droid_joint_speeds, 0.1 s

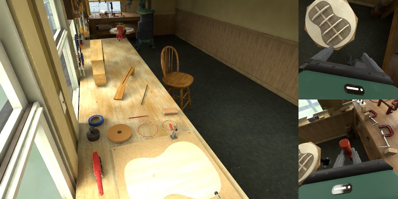R joints 20 -10 17 140 49 6 -50, 491 -209 306, 71 0 -71, 0 -100 0, 25. L joints 93 20 85 106 -21 58 -2, 465 328 334, 25 0 -97, 0 -100 0, 110. Torso joints 716. Base. Camera 1125 5422 895, -19 -82 -55, -97 23 0

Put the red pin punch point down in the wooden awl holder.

[0.00, 0.00, 0.00, 0.00, 0.00, 0.00, 0.00, 1.00, 0.00, 0.00, 0.00, 0.00, 0.00, 0.00, 0.00, 0.00, 0.000, 0.019, -0.037, 0.00]
